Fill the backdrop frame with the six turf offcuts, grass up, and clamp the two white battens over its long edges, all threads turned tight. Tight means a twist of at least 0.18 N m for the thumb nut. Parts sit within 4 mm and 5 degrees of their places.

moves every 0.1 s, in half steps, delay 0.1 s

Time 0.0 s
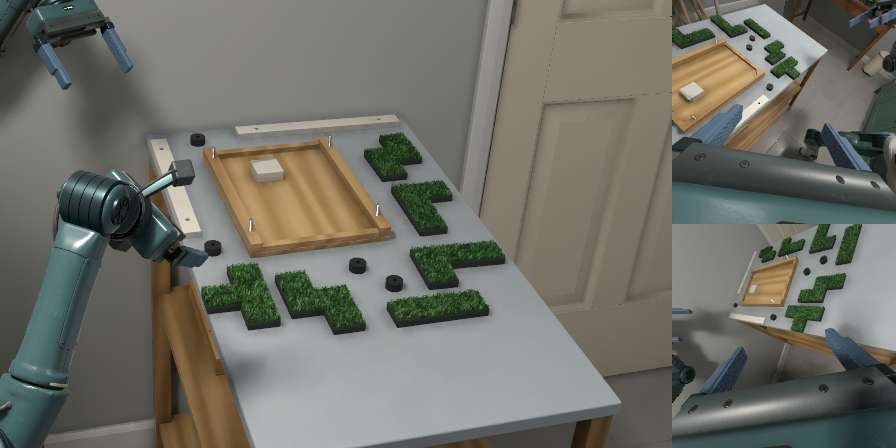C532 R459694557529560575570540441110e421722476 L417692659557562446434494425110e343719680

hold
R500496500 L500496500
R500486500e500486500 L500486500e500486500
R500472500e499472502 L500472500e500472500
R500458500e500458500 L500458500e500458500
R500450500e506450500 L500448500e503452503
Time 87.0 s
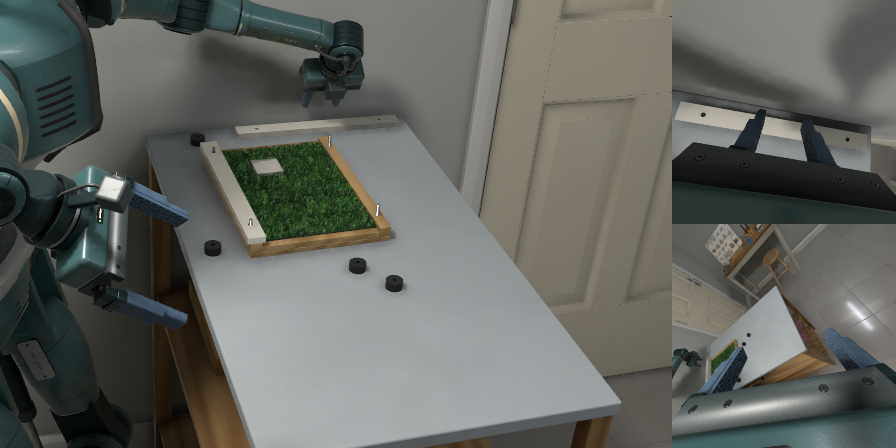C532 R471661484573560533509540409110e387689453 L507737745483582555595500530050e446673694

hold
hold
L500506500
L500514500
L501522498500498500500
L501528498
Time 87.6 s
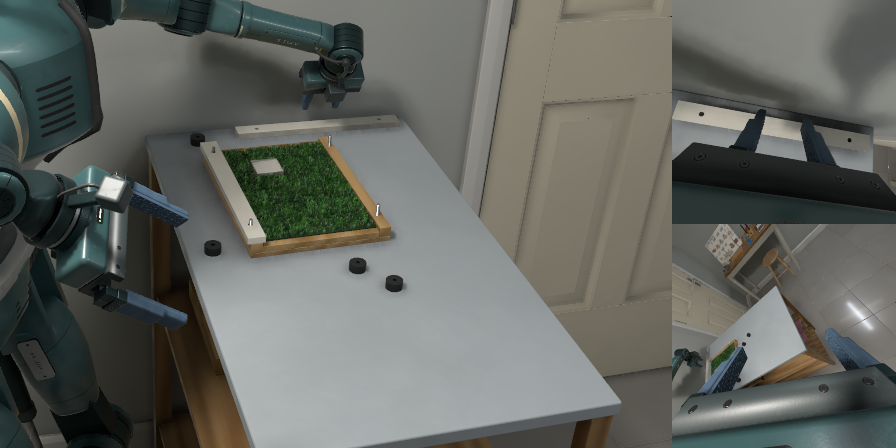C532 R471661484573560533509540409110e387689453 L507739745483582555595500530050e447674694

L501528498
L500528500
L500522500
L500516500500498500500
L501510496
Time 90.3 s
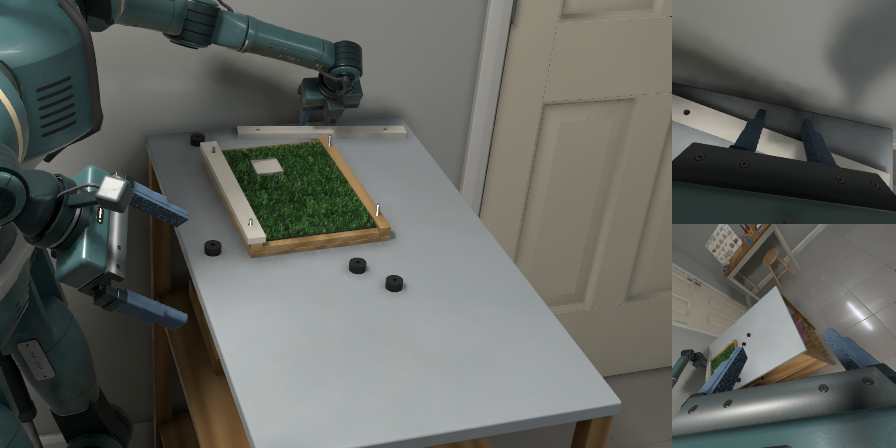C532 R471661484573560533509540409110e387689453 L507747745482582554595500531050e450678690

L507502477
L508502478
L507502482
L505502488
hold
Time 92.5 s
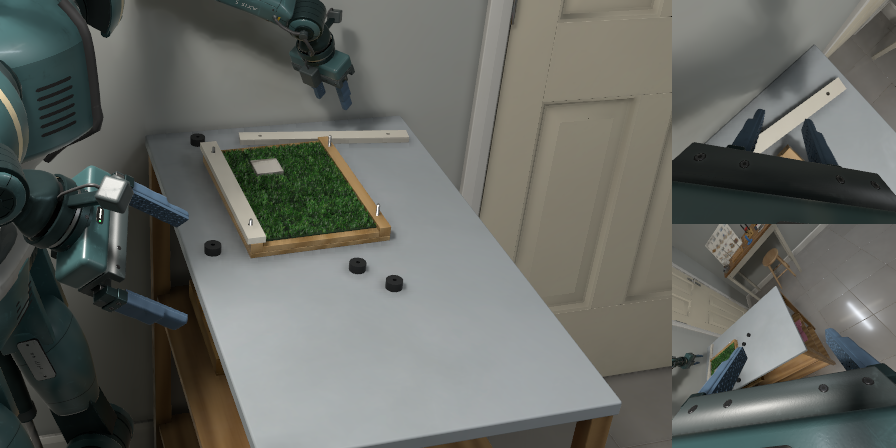C532 R471661484573560533509540409110e387689453 L514732735530588536575501434053e428657706

L516508493496578507500
L515508492496568507500
L511506493498546506500
L504504495499526502500
L501500498500512500500
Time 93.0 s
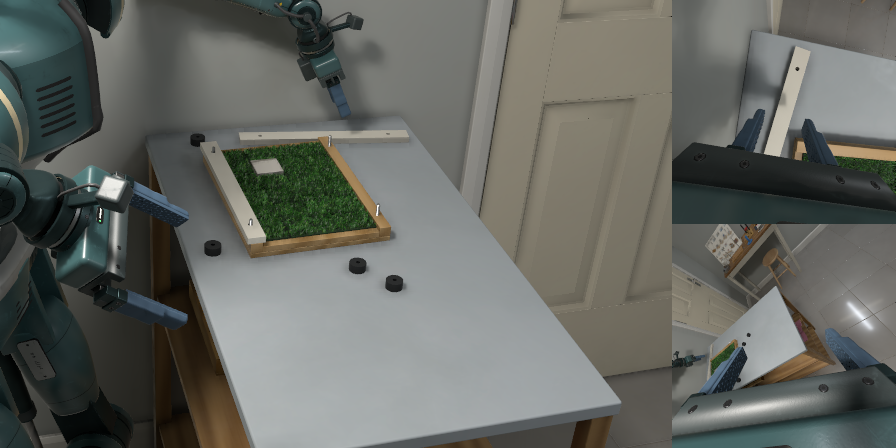C532 R471661484573560533509540409110e387689453 L518734733540591509523500403053e429659705

hold
hold
L500502500
hold
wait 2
L504512501
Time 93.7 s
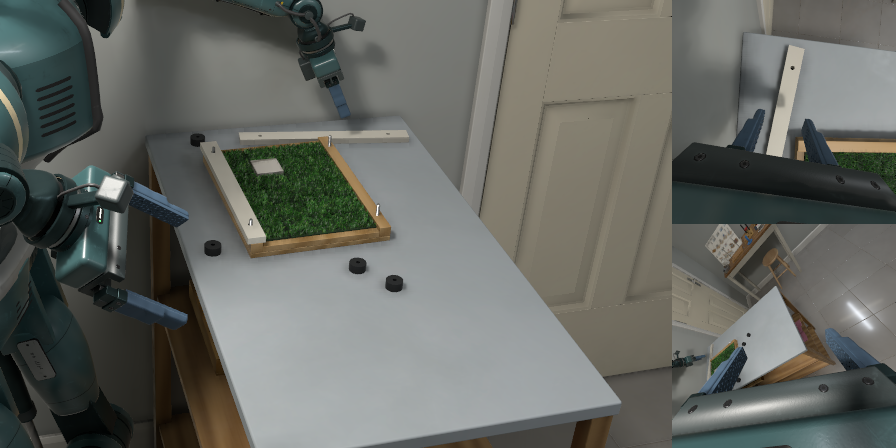C532 R471661484573560533509540409110e387689453 L518734733540591507518500402053e429660705

L512528502
L520544501
L524554502
L521552502
L519542503
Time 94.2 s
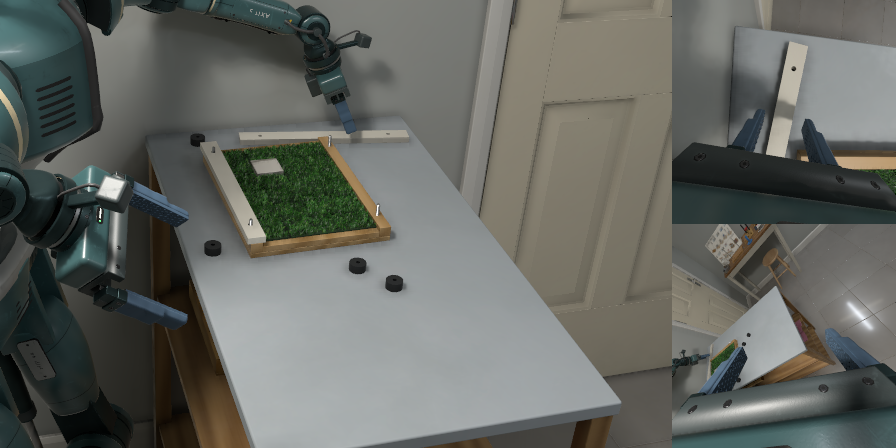C532 R471661484573560533509540409110e387689453 L523744733540591507518499402053e434667701

L513526503
L507516501
hold
hold
L499500502
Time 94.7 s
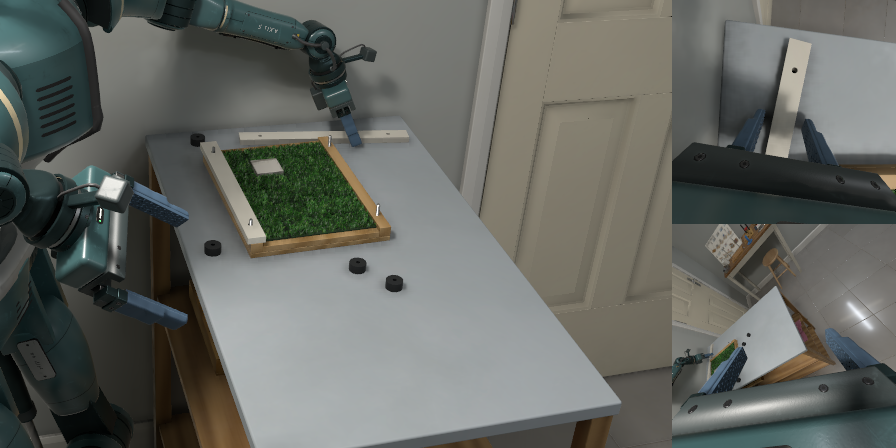C532 R471661484573560533509540409110e387689453 L525749734540591507518500402053e440673697

hold
hold
hold
L500500500500500500465
hold
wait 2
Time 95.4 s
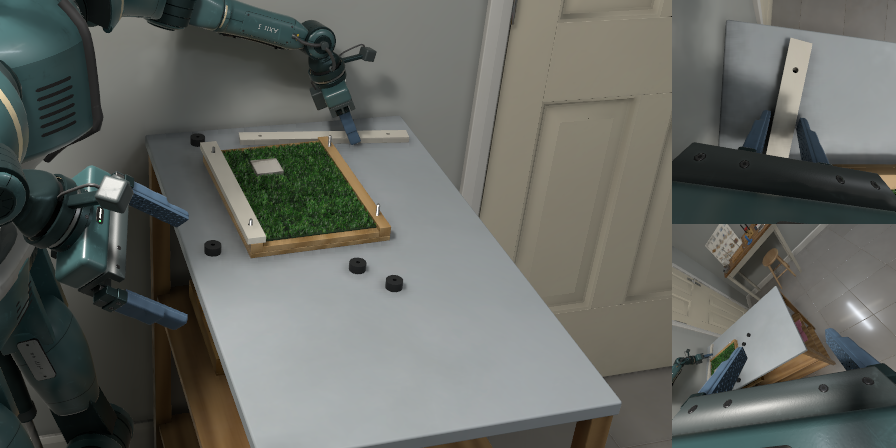C532 R471661484573560533509540409110e387689453 L525749734540591507518500402033e440673697

hold
hold
L500490500
L502474501
L500448500
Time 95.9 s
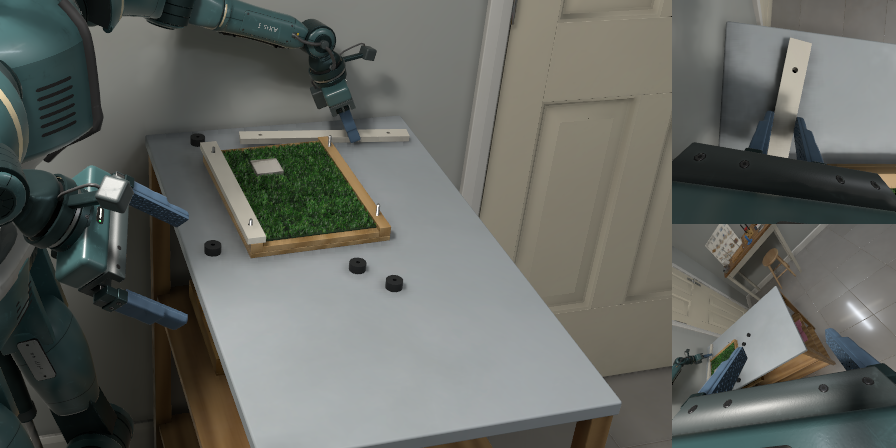C532 R471661484573560533509540409110e387689453 L525748734540591507518500402029e440673698

L501422496500502500500
L500418484500510500500
L500430466500522500500
L498458438499538502500
L497482414499552502500
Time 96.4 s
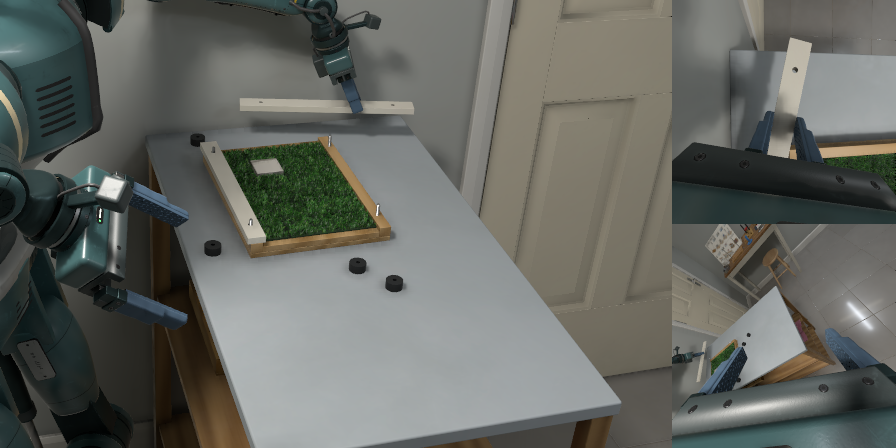C532 R471661484573560533509540409110e387689453 L525730729541591503507500400029e434663703

L497498395497564500500
L495506388497568500500
L495508388499570502500
L495508388500570500500
L496506387498570499500
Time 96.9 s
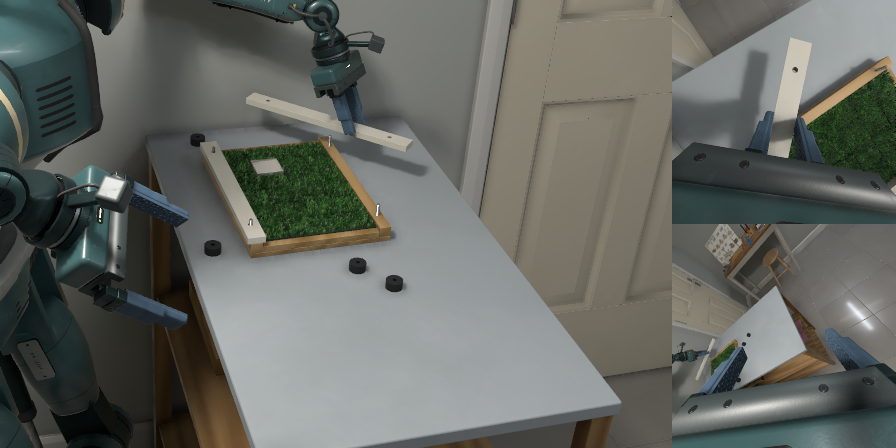C532 R471661484573560533509540409110e387689453 L524730701535592480450500413029e431661704

L495506385497570500500
L495506391499566502500
L495506404500560500500
L498504428500546500500
L497504453500530500500
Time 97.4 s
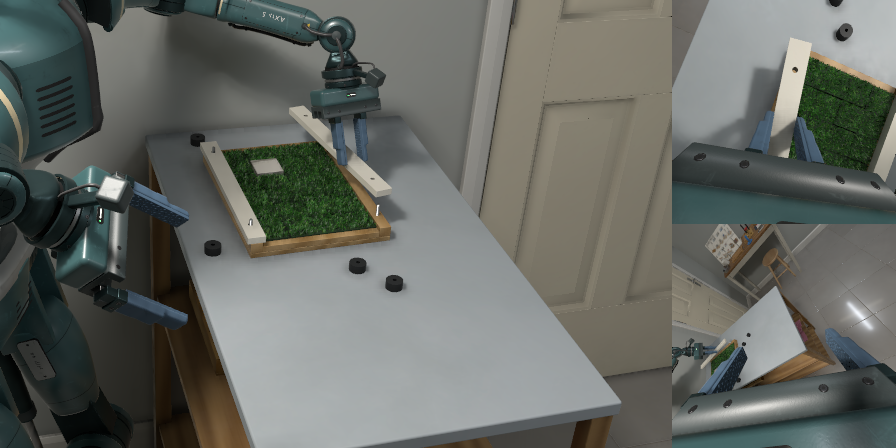C532 R471661484573560533509540409110e387689453 L522732674518591464410500456029e437668700

L498502475499516502500
hold
L501500498
hold
L500500500501500498500
hold
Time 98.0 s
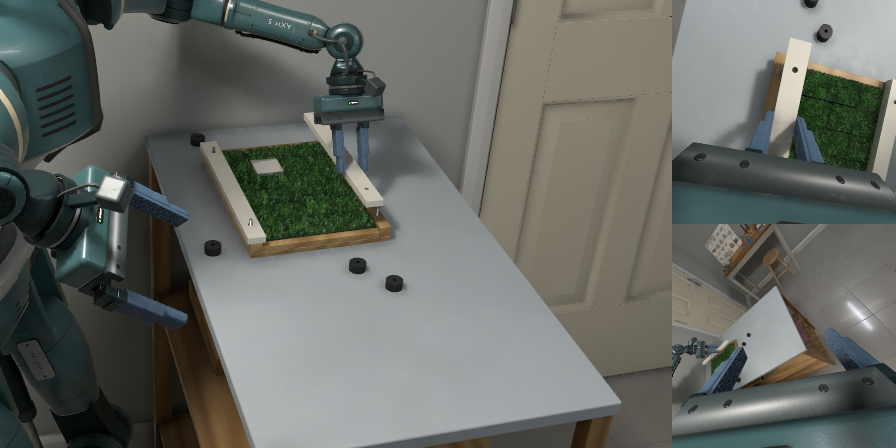C532 R471661484573560533509540409110e387689453 L522732669513591461406499466029e441671698

hold
hold
L507500501
L516500503
L523502504
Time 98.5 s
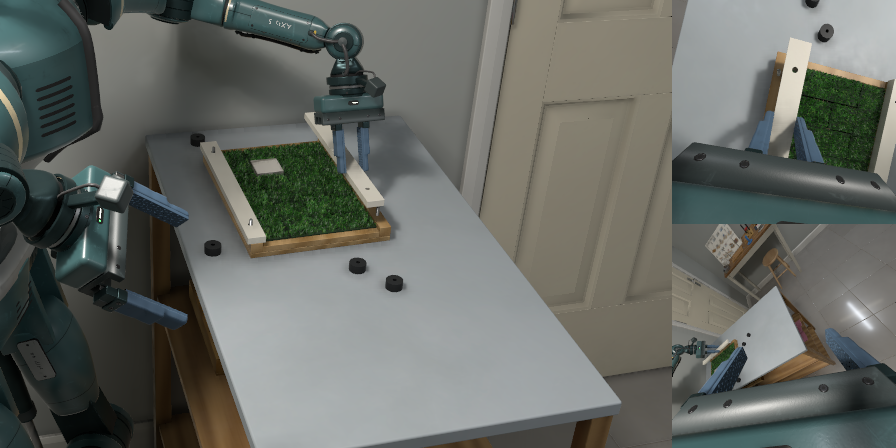C532 R471661484573560533509540409110e387689453 L523732669514591462406500466029e441671698

L525506505501502498500
L519512503
L512516502
L504514501
L502508501
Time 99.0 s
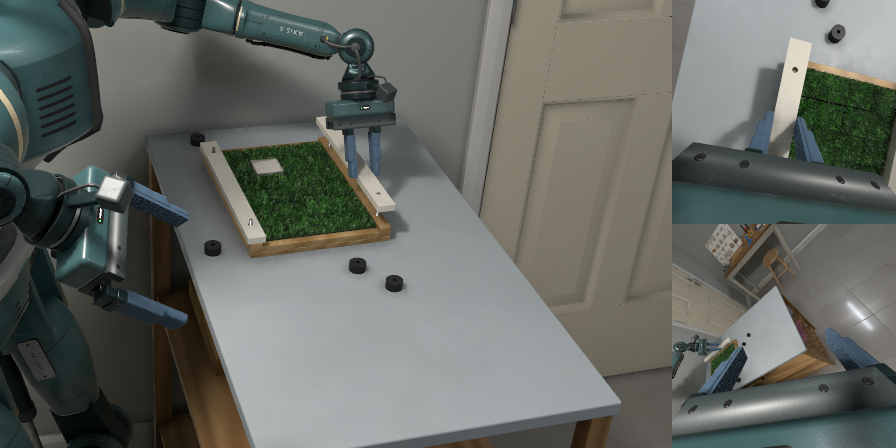C532 R471661484573560533509540409110e387689453 L528735670514591462406501467029e445673695

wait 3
L500500500
hold
L500504500
L500506500
L500510500
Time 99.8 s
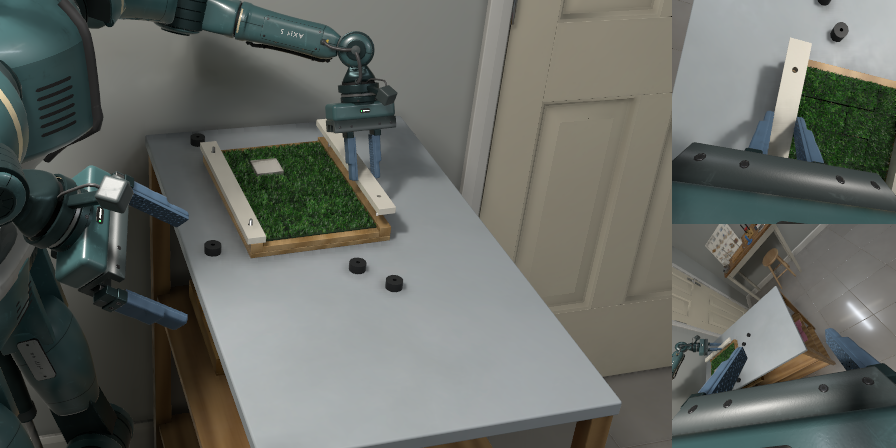C532 R471661484573560533509540409110e387689453 L528736670514591462406501467029e445674694

L500514500
L498520499
L500524500
L500520500
L500512500
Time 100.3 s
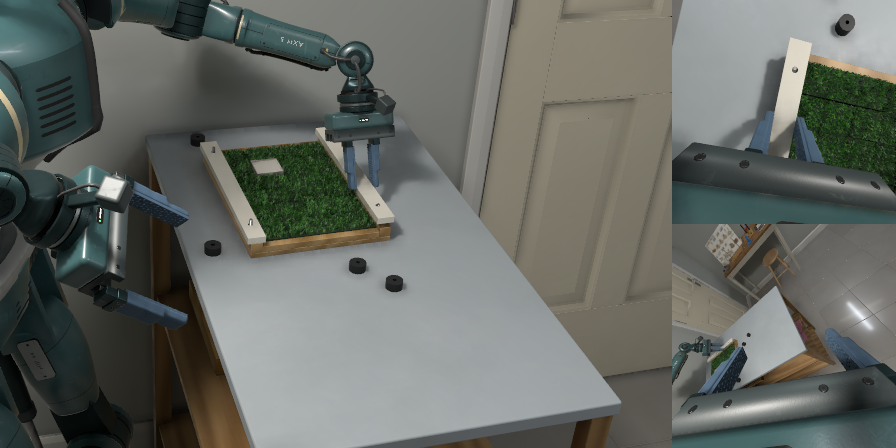C532 R471661484573560533509540409110e387689453 L528741670514591462406501467029e446676693

L499506502
hold
hold
L500500500500500500515
hold
hold
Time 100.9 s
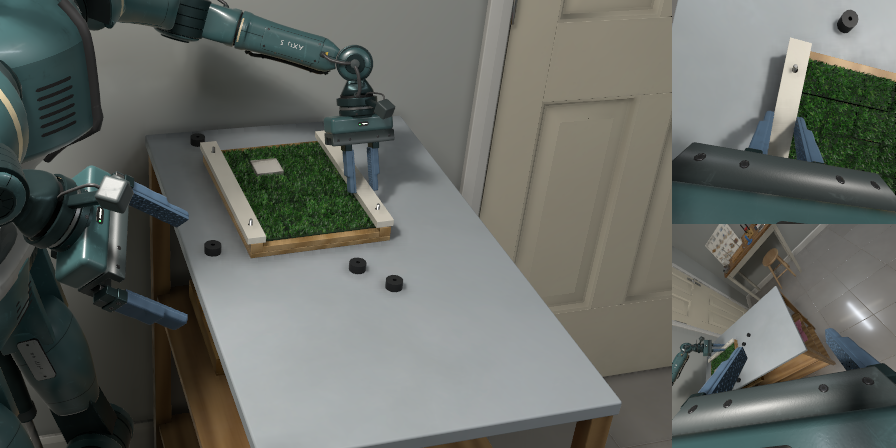C532 R471661484573560533509540409110e387689453 L528742670514591462406501466029e446676693

hold
L500496500
L500484500
L501466498
L503448490502498501500
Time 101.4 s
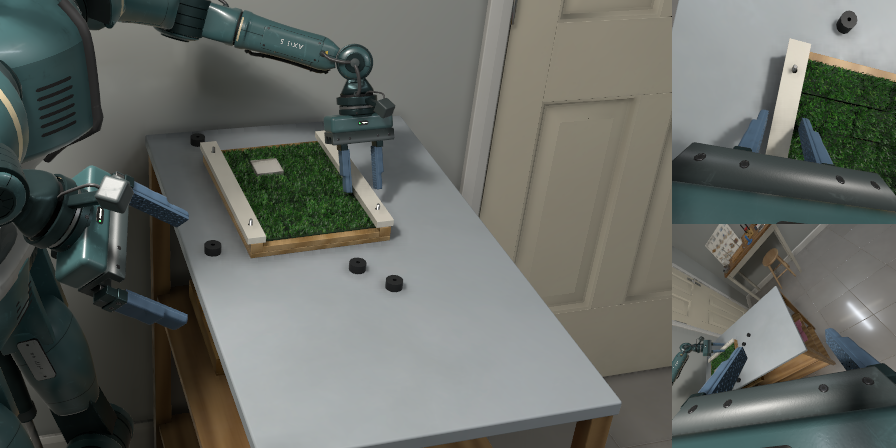C532 R471661484573560533509540409110e387689453 L528741670514591462406501466044e446676693

L506440471505494504506
L510456438510490506500
L518480408516486509500
L523500380522480511500
L525510364524478512500
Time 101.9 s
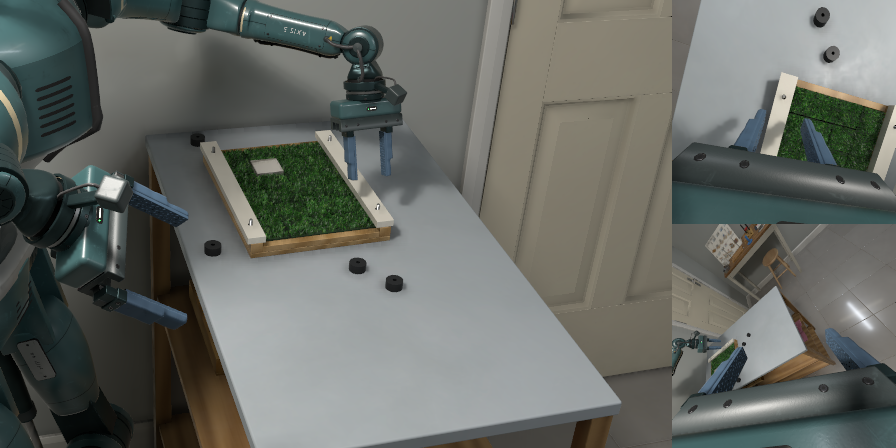C532 R471661484573560533509540409110e387689453 L530730658513594470408500460050e449673692

L525514359525476513500
L525514362524476515500
L523512373522478514500
L519512393518482513500
L513508422514488509500
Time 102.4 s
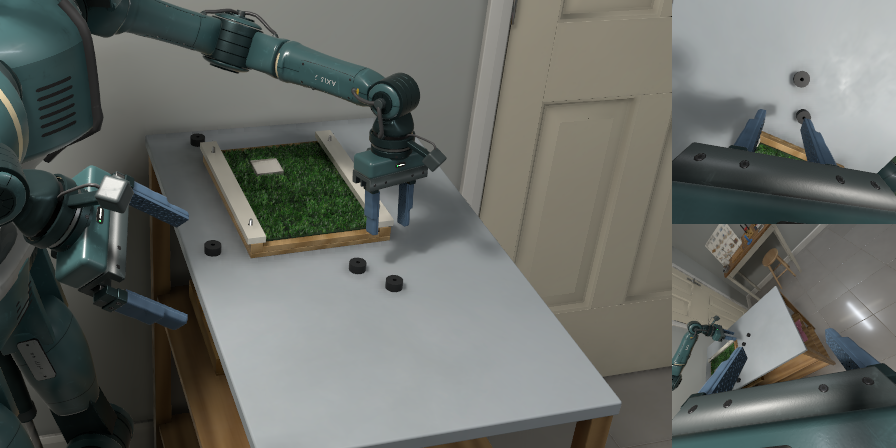C532 R471661484573560533509540409110e387689453 L536733623505600493418500442050e471679668

L509506450508492506500
L504502480
L502502494500498500500
L500500500
hold
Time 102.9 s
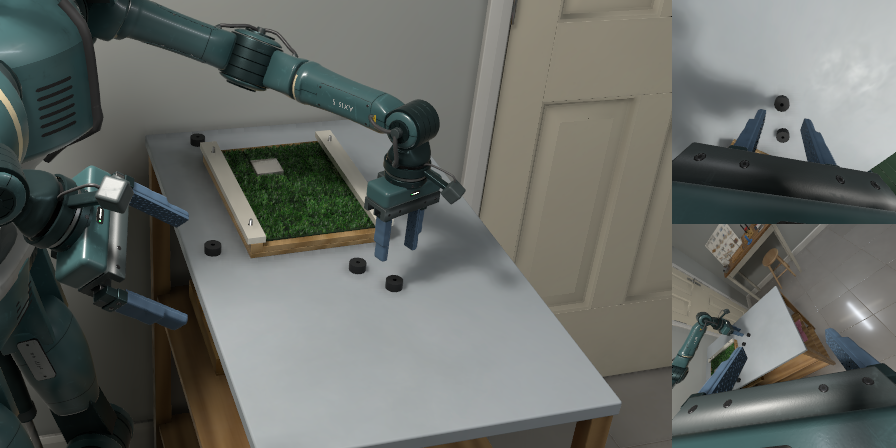C532 R471661484573560533509540409110e387689453 L539734611500600500423500437050e477679655

hold
L502512501
L503526503
L503542503
L504552501
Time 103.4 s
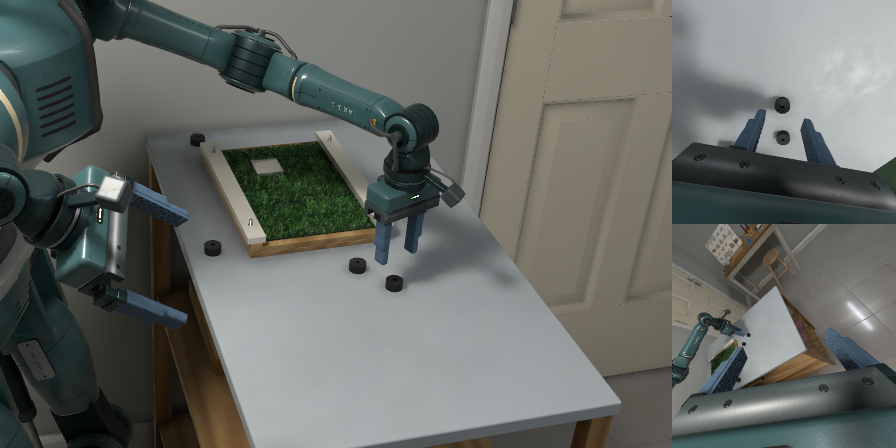C532 R471661484573560533509540409110e387689453 L539736611500600500423500437050e477680655

L503554500
L500544500
L499532502
L500520500
L501510498
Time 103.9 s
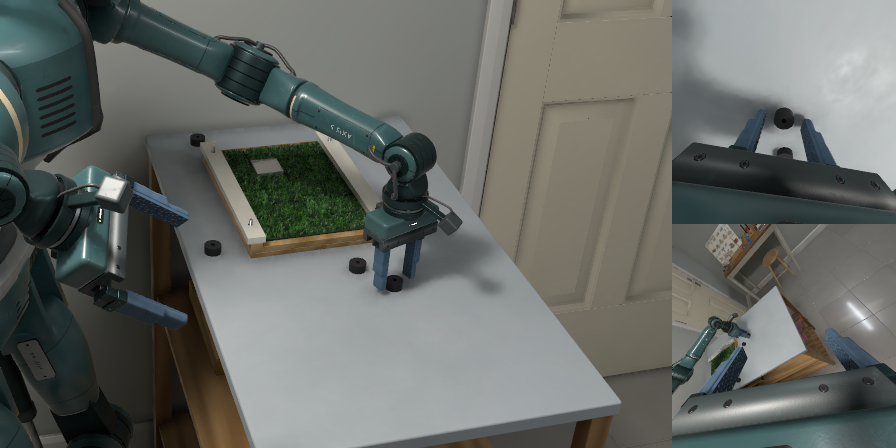C532 R471661484573560533509540409110e387689453 L539748612500600500423500437050e476683652

hold
hold
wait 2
L500500500500500500466
hold
hold
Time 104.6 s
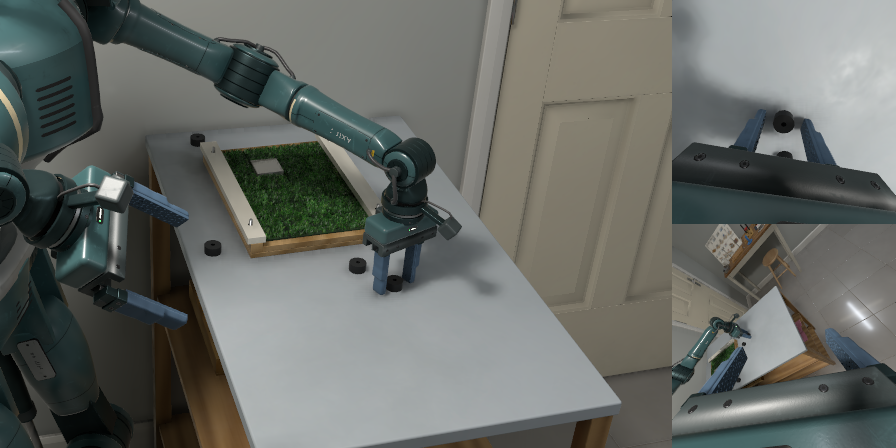C532 R471661484573560533509540409110e387689453 L539749611500600500423500437047e476684651

hold
hold
hold
L500488500
L500470500
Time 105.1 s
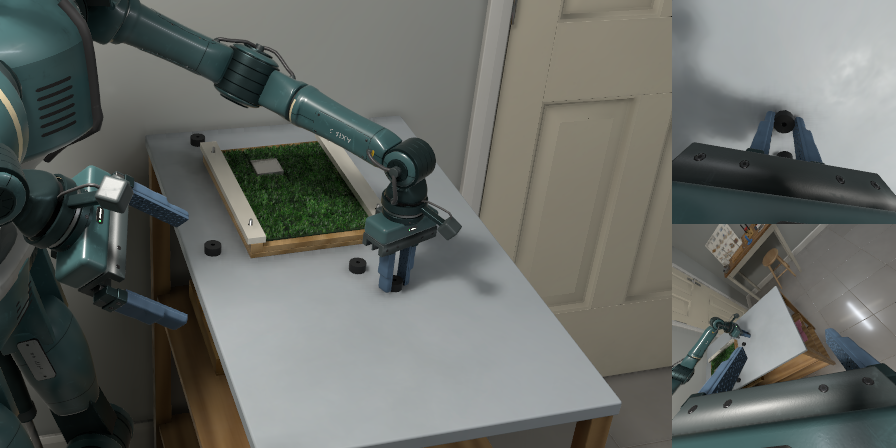C532 R471661484573560533509540409110e387689453 L539749611500600500423500437027e476684651

L502442501
L502416501
L502410501
L500428500
L500458500
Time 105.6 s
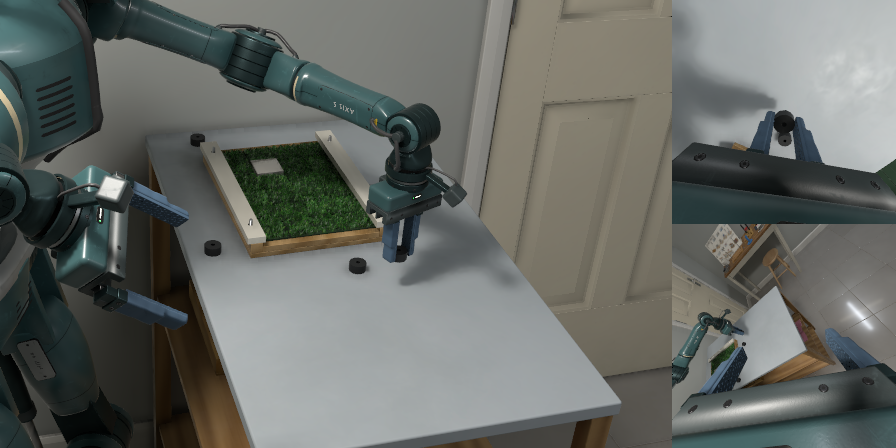C532 R471661484573560533509540409110e387689453 L540733612500600500423500437027e477678655

L500482500
hold
hold
hold
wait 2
B500499505
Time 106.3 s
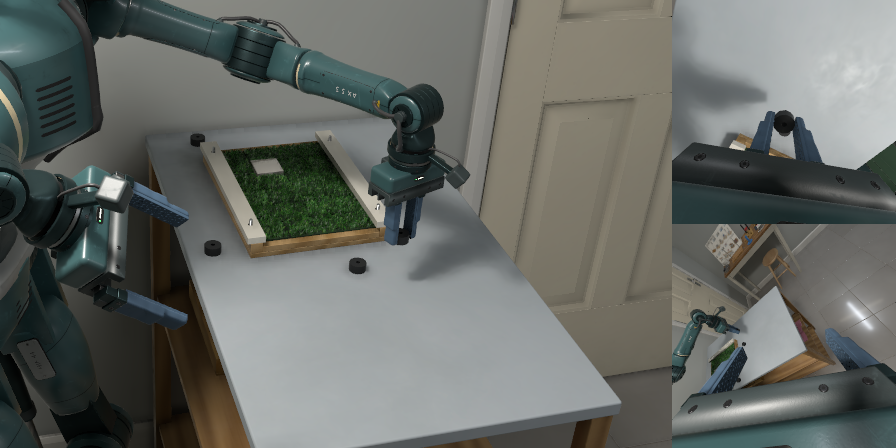C532 R471661484573560533509540409110e387689453 L539728612500600500423500437027e478676656

B500499514
B500498524
B500498534
L500500500 B500497544
B499497552
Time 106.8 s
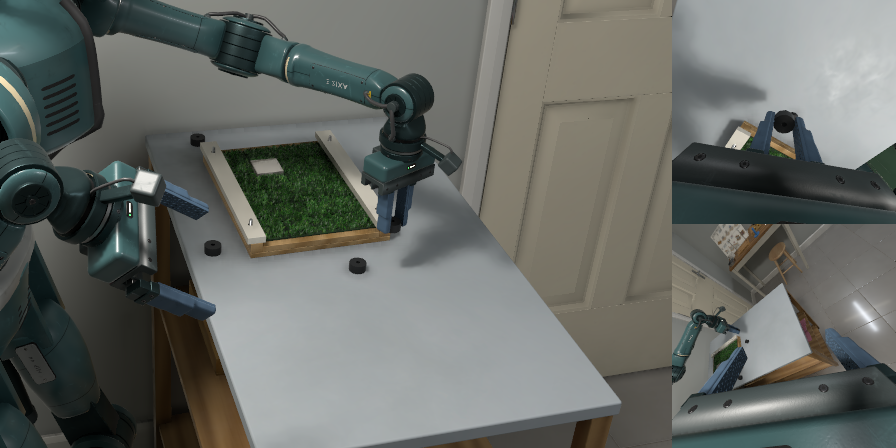C532 R478661490570560539516540410110e395689452 L536728622500600500428500431027e473676661

B499496559
B500496565
B500495572
B500495577
B499495580
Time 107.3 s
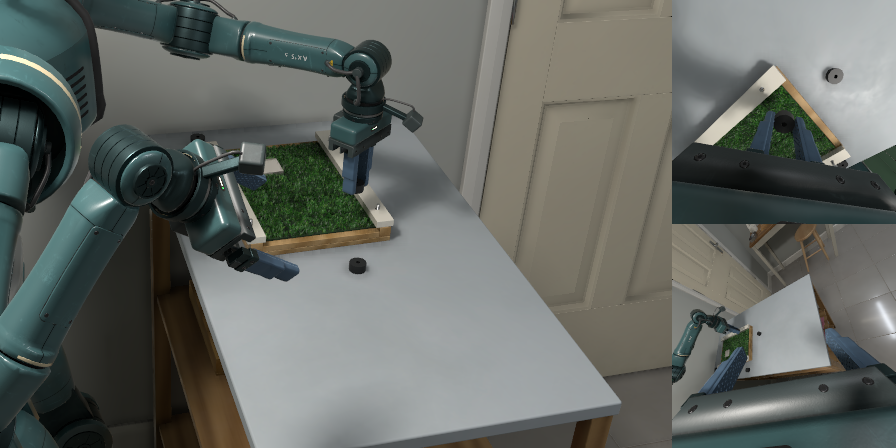C532 R495661509559560554537540416110e422689453 L521728652500600500446500416027e451676674

B500494583
B500494584
B500494583
B499495582
B499495577
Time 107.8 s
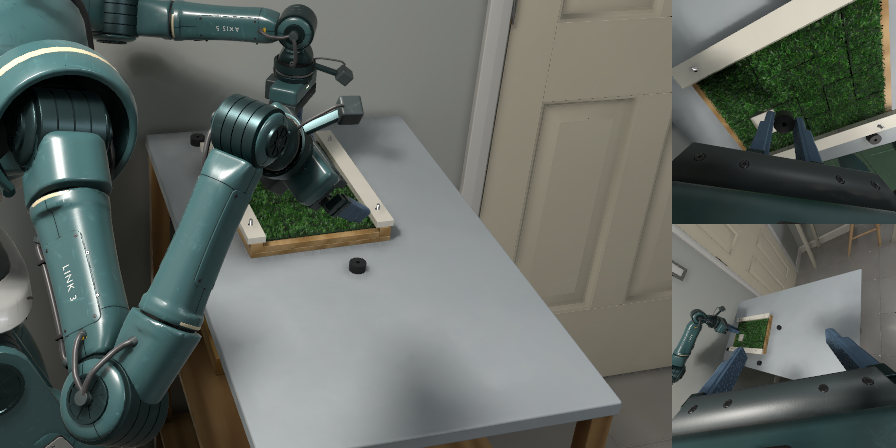C532 R510661540540560569560540431110e456689464 L491728684500600500474500403027e419676684

B500495574
B500495569
B500496562
B500497555
B500497547
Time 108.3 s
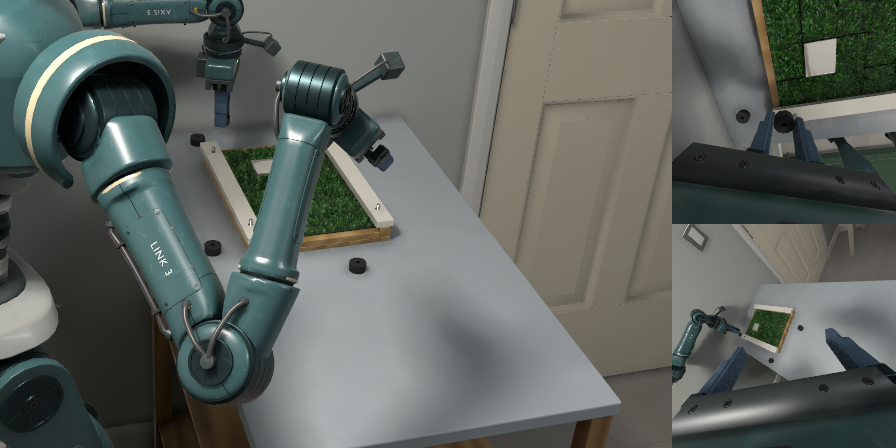C532 R514661568522560577576540448110e482689482 L461728702500600500499500400027e390676684

B499498537
B499498528
B500499518
B500499508
hold
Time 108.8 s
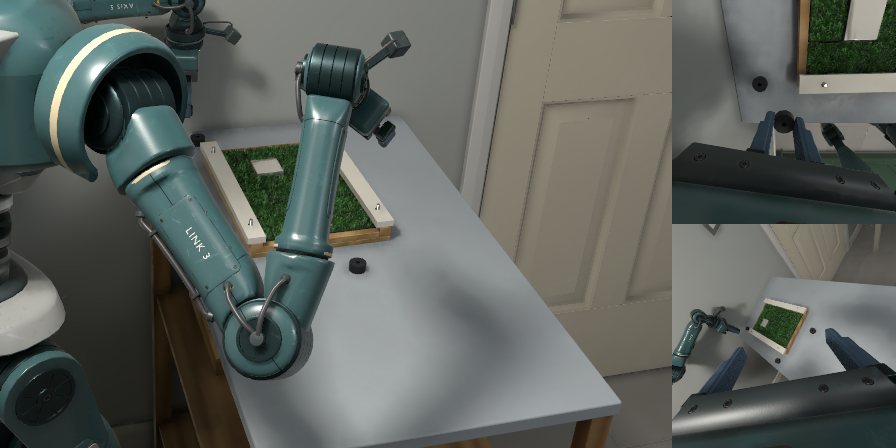C532 R514661580513560579581540457110e493689493 L446728708500600500510500400027e375676681

hold
hold
hold
R498512509501492508460
R497528519500484518460
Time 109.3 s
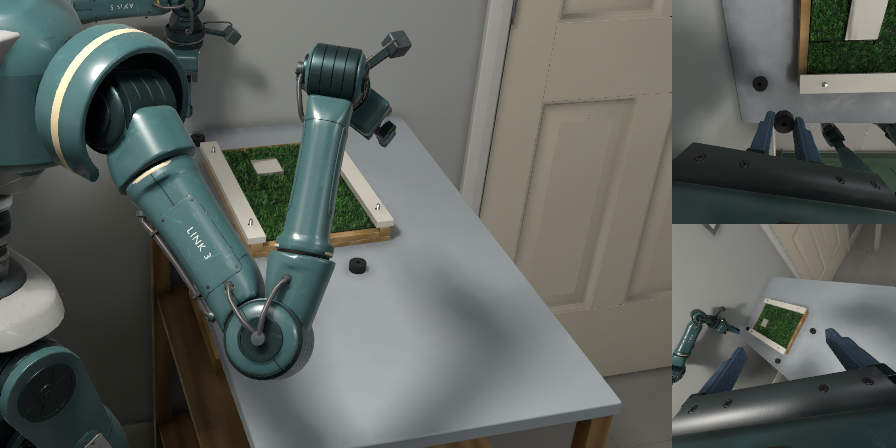C532 R514661580512560579581540457110e493689493 L446728708500600500510500400027e375676681

R497548531501472530460
R495564543505462538460
R493576554510452537460
R494582560512446529500
R498588564510448506500
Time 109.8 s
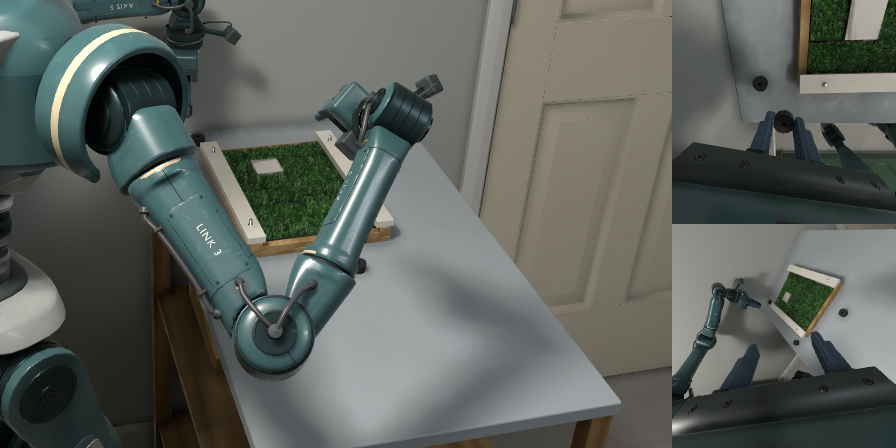C532 R513676591469554578575564486068e494690495 L446728708500600500510500400027e375676681

R504592564504454483500
R508596559490460460500
R514602554477466447500e551482561
R521606552464474443500e546488573
R527606549454484446500e539498588
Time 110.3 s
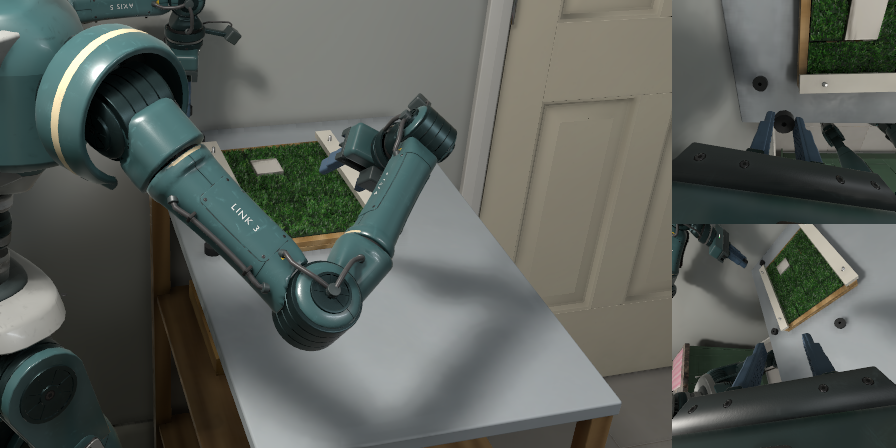C532 R515702606457570558589545512051e506688509 L446728708500600500510500400027e375676681

R531602550448494450500e530506604
R530596551444502455500e520512616
R524584549447510460500e508512617
R519570542452516467500
R514550530464516475500
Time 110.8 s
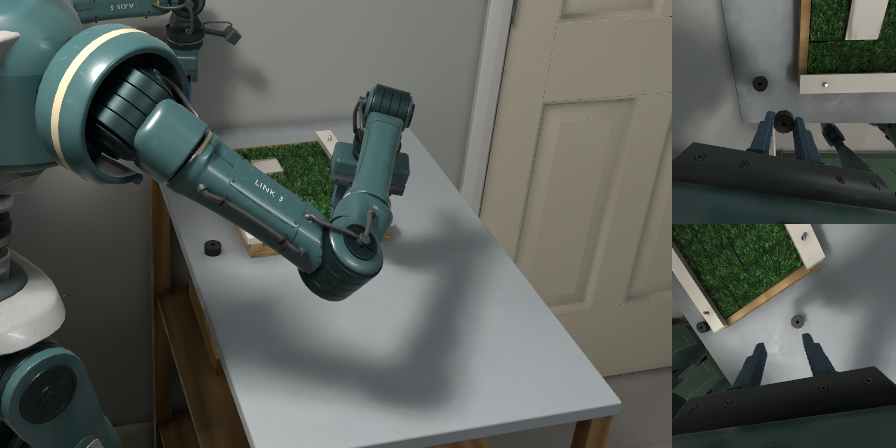C532 R523728618489598515599511499051e513690536 L446728708500600500510500400027e375676681

R509532521476514482500
R505516510488508490500
R502504504
hold
hold
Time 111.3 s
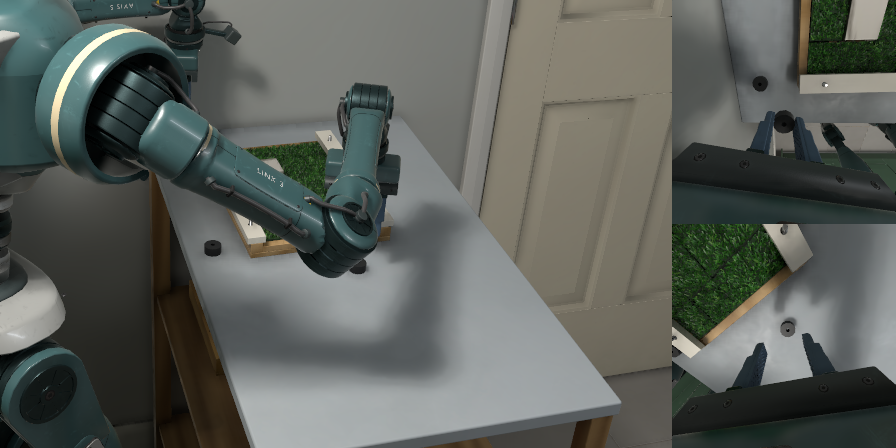C532 R524734622500600500600500490051e511690550 L446728708500600500510500400027e375676681

hold
R503512500
R504528498
R507546495
R507556495
R504554498
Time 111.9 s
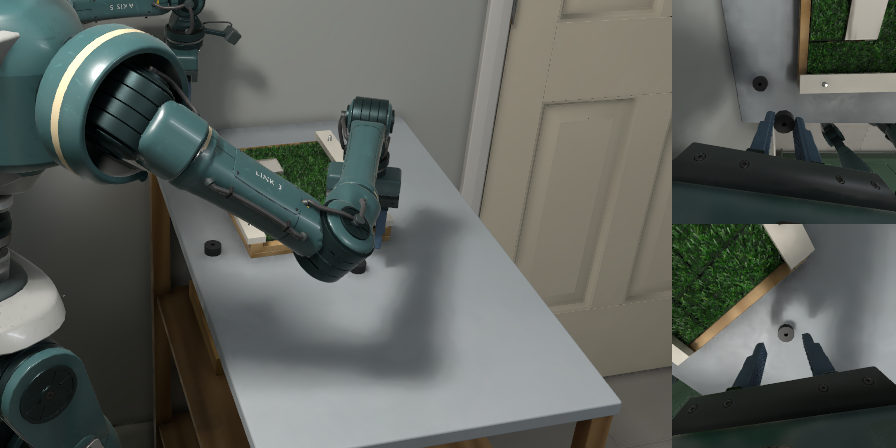C532 R526740621500600500600500490051e511692549 L446728708500600500510500400027e375676681

R503546500
R503532500
R501520498
hold
R500502500
